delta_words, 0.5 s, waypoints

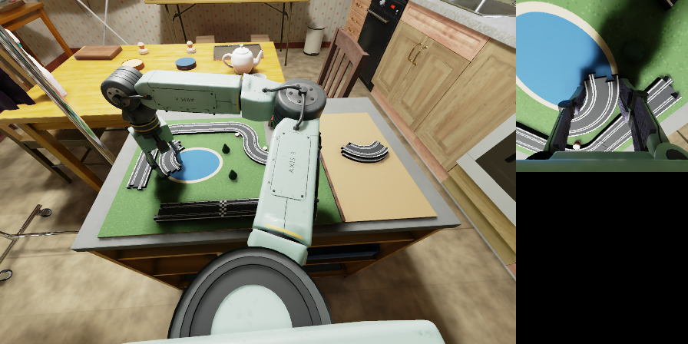R -278 461 391, 0 100 0, -75 0 -66, 53. Base. Head -4 52. Camera 1328, 0 79 61, 100 0 0

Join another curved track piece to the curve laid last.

R right 20 up 40 away 2 cw 7 close 6 E500500
